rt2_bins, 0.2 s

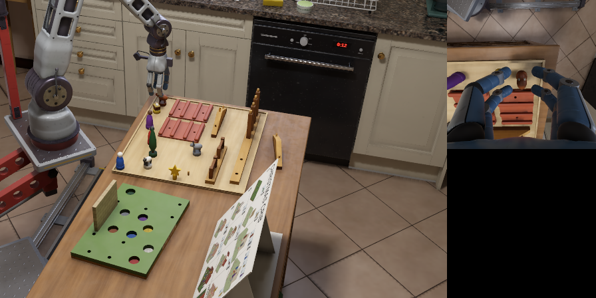R 692 -10 70, 0 0 -100, 71 70 0, 34, tips 18 -25 147, 18 25 146, -18 25 146, -18 -25 146. Base. Camera -267 -1791 1253, 47 66 -58, 83 -55 5

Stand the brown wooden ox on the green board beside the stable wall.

0 128 128 116 128 128 128 186 128 128 128 128 128 128 128 128 128 128 128 128 128 128 128
